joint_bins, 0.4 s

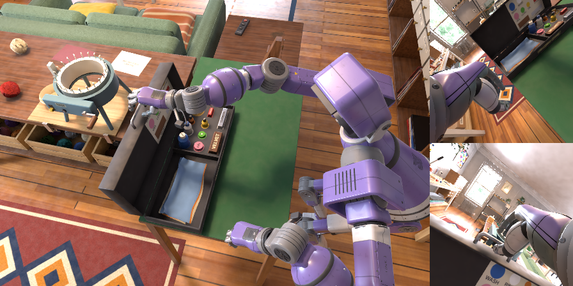R joints 141 0 -96 44 -140 53 -112, 821 15 293, 61 -5 -79, 79 -5 61, 29, tips 15 25 124, 21 69 125, 4 69 125, -12 69 121. L joints -15 81 80 127 94 -80 15, 409 354 182, 1 0 -100, -96 27 -1, 28, tips 15 -26 124, 21 -69 125, 4 -68 125, -13 -69 121. Torso joints 272. Base. Camera 415 606 1096, 13 -53 -84, -98 -18 -4

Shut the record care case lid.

124 124 127 117 128 121 126 76 128 128 128 128 128 128 128 128 128 128 128 128 128 128 128 128 128 128 128 74 128 128 128 128 128 128 128 128 128 128 128 128 128 128 128 128
